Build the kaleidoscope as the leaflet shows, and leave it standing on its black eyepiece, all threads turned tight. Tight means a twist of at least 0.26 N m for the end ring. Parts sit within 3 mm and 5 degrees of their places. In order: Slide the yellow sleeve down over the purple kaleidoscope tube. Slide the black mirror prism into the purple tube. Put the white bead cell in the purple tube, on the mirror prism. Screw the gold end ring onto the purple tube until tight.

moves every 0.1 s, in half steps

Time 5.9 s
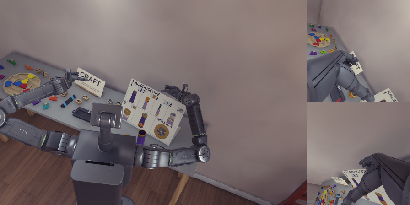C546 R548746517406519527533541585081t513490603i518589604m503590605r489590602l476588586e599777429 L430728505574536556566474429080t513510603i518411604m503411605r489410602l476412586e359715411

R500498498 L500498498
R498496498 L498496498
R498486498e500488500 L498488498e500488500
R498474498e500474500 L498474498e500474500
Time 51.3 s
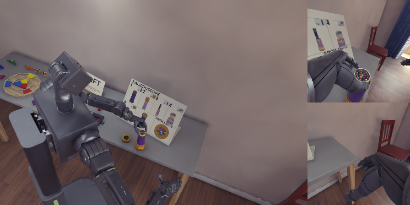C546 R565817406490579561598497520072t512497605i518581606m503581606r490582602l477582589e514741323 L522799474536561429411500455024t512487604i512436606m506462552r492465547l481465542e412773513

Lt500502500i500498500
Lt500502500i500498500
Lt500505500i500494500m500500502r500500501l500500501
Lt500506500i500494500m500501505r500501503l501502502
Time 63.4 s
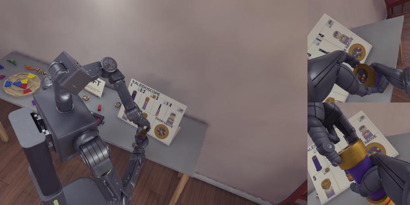C546 R519816480457525587589497545010t512518603i517544603m504537601r489543601l478557591e497784364 L522798473489599492414487451051t513497605i519433605m505434605r491464547l482464543e462717516

L500502494498600498500t501480498m500509498
L500502492498616498500t500481499i499510499m500508499
L498502492498618498500
Ri500495499r502493497l496496500 L496502492496612498500t500482499i499509499m501507499e504452494
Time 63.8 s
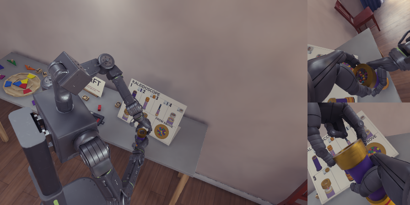C546 R519816480457525587589497545010t512518603i517544603m504537601r489543601l478557591e497784364 L523798472487599500401487511051t513497604i519432605m504434605r491464547l482464543e458714520

L498500494496604498500i500509499e508466490
L500500494498598496500e496520506
Ri499493497r501494497l495496500 L500500494498594496500t500483500e475578521
L494500496498600498500
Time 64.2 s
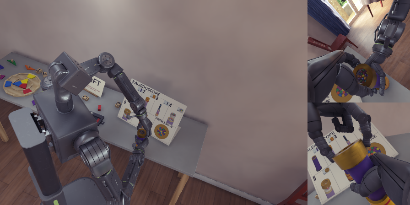C546 R519816480457525587589497545011t513518603i518545604m504537601r490543601l479556591e497784364 L523798471490599506424489564051t513497604i520433605m505434605r491464547l482464543e457714521

L490502496496612500500
Rt500521496i500494499r500495498l494496500 L490502496496624500500
L490502494496632500500
L488502496496634500500e552528438
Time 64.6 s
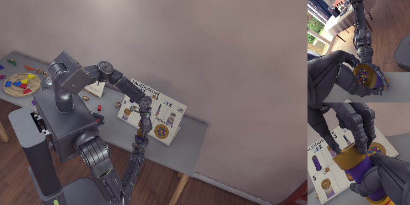C546 R519816480457525587589497545012t513517603i518546604m504537601r490543601l478556592e497784364 L522798471497599510483490598051t513497605i520433605m505434605r491464547l482464543e458729518

Rt500522495i499491497l494495499 L488502498498634500500e563504426
L488502500498634500500e571476417
L488502500498634500500e576446403
L490502502498628500500e576422389
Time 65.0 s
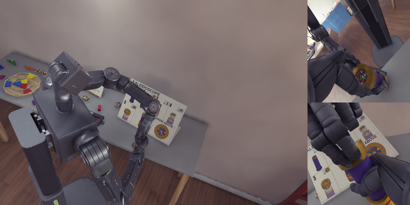C546 R519816480457525587589497545012t513517603i517546604m504537601r490543601l479554591e497784364 L521799471505600507558491581051t512498605i520433605m505434605r491464547l482464543e469726505

L492500506500616498500e568412382
Rt501522495i500492497l491496500 L496500508500592500500t501491501i500503500m500503500e548432394
L496498508500564500500t500499500i500499500m500499500e531460421
R500506500 Lt499500500i500499500m500499500
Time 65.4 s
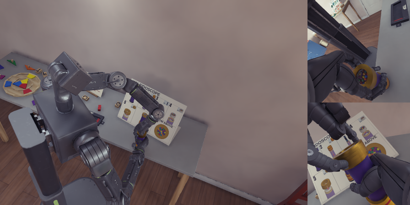C546 R519816480458525587589496545011t513517603i517545604m504537601r490543601l480555591e496784364 L520799471509600502593491536053t512500605i520433605m505434605r491464547l482464543e478714488

L498500502502504500500t500501500i500498500m500498500
L498500500502470500500t500501500i500497500m500497500e493512526
L498500498502436502500t500501500i500497500m500497500e482526553
Ri500494498l489496500 L500500498502404500500t500505500i500490500m500490500r500500502l500501503e467534587
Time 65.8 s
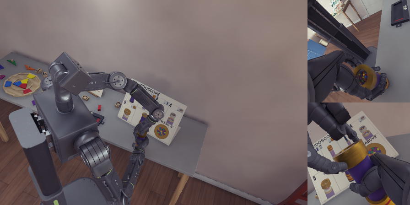C546 R519816480457525587589496545011t513517603i518545604m504537601r490543601l480554591e497784364 L520799471508600504589491545058t512502604i520430605m505431605r491464547l482464543e478714490

L504500498504380498500t501505500m500490500r500501503e450532604
L506500498508364496500t501504500m500492500r500501506l501503504e440532610
L506500500510356498500t501499500r500501505l500501503e432526604
L506498500510354498500t500496500r500500503e437510588
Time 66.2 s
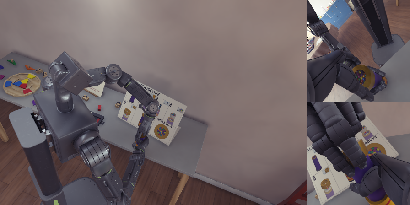C546 R519816480457526587589496545011t514518603i518546604m504537601r490543601l480555592e497784364 L521799471503599514534486593073t512507604i520422605m505421605r491466552l482467547e469719507

L508498502510352500500t500495500r500500502l500500502e445488568
L506498502510354502500t500496500r500500502e460484549
L504498502510354504500t500497500e473472531
L502498502510356504500l501500501e490456512
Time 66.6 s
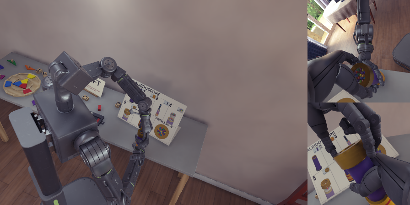C546 R519816480457526587589496545011t514518603i518546604m504537601r490543601l480555592e497784364 L522799472487598517451478585067t513501604i520422605m505421605r491466555l482467549e461717517

L500500502508358506500r500501501e496476506
Re500500502 L500500504504358506500e494504506
Rl488495499 L502500506502356504500l500500501e492534508
L502498508502354502500e496544502
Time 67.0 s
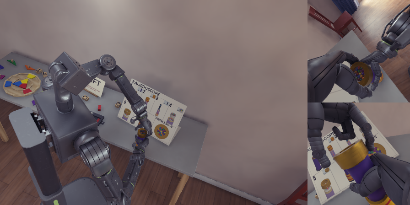C546 R519816480457526587589496545011t514518603i518546604m504537601r490543601l480555592e497784364 L521799472472596503406472520066t512500604i520422605m505421605r492467556l482467550e460715518

L500498508504352502500e508540488
L498498506504352502500e521524475
L494500504504354502500e533508463
L494500504504360502500e542484452
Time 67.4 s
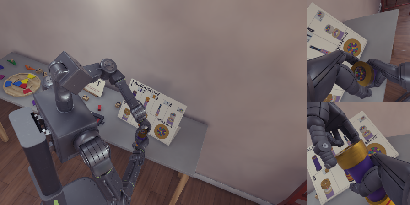C546 R519816480457526587589496545011t514518603i518546604m504537601r490542601l480554592e497784364 L522799473478596481425471441066t512500604i520421605m505421605r491467556l482467550e463720515

L492500504504372502500e546462446
Rl487496500 L494498502504396502500t500494500i500505500m500505500e542456448
L494498502504426502500m500510500
L496496500502456502500i500505500m500505500
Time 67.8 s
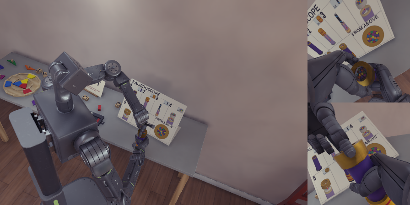C546 R519816480457526587589496545011t514518603i518546604m504537601r490542601l480555592e497784364 L521799473493596473477472407058t513496604i520425605m505426605r491467556l482467550e469714507

L498498500500478500500i500505500m500505500
L498500500500492500500t501497500i499502500m500502499
Lt501491500i499504500m500505499r500499498l500500499
Lt502484500i499507500m500507499r500500497l501500498
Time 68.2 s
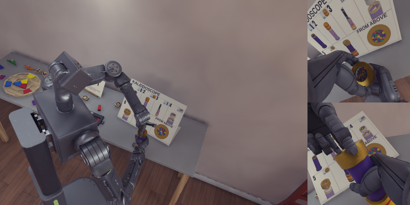C546 R519816480457526587589496545011t514518603i518546604m504537601r490542601l480555592e497784364 L521799473495596473486472405055t512495604i520426605m505428605r491466555l482467550e470715506

Lt502484499i499508500
L498500500500504500500t502484499i499509500m500509499r500500498l501500498e502494498
L498500500500514500500i499510500r500500498l501500498
L500500500498532500500r500500498
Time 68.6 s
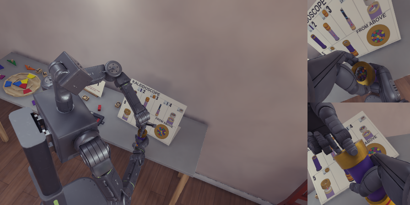C546 R519816480457526587589496545011t514518603i518546604m504537601r490542601l480555592e497784364 L521799473494596473484473405053t513494605i520426605m505428605r492466552l483467547e470714506

L502500500498560500500r500500498l500500498
L504500500498590498500
Re500502502 L502500498498616498500r500500498l500500498e466516545
L502500496496632498500e458526554
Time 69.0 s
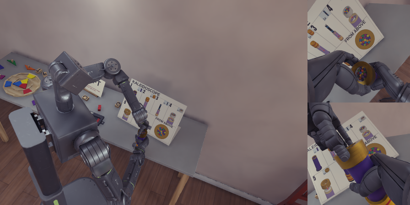C546 R519816480457526587589496545011t514518603i518546604m504537601r490542601l480555592e497784364 L521799473483596478443472423053t513494605i520426605m505429605r492467550l482467545e467713510

Re500502502 L502500494496640498500t500485499r500499498l500499498e454540554
L502500494496642498500
L500500492496642496500
L498500492496642496500
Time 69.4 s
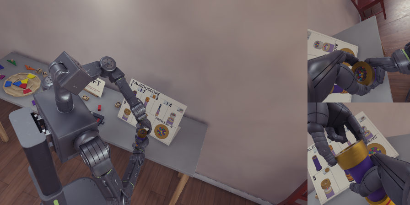C546 R519816480457526587589496545011t514518603i518546604m504537601r490542601l480555592e497784364 L522799473472596496404472491053t512493605i520426605m505428605r492466548l482466544e460718518

L496500492496642498500r500499499l500499499
L496500492496642498500
L494500492496642498500
L492500492496642498500
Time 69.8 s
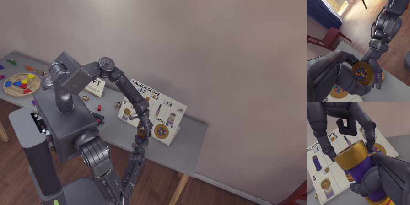C546 R519816480458526587589496545012t513517603i518546604m504537601r490542601l480555592e496784364 L522799472480596517430474566053t511493604i520426605m505428605r492465547l482465543e459721519

L490500494496644498500t503485499r499499499e517544475
L490500496496644500500e527534463
L488500496498644500500e538522453
L488500498498636500500e540510451
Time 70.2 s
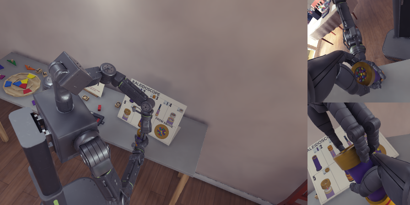C546 R519816480458526587589496545012t513517603i518546604m504537601r490542601l480554592e496784364 L522800472500597524503476597053t511493605i520426605m504428605r491464547l482465543e462727514

L488500498498624500500e542490452
L490500500500602502500t502491500i499505500m500505500e540476453
L492498502500572502500t500499500i500499500m500499500e529476465
L494498502502538500500t500499500i500498500m500498500e517476481
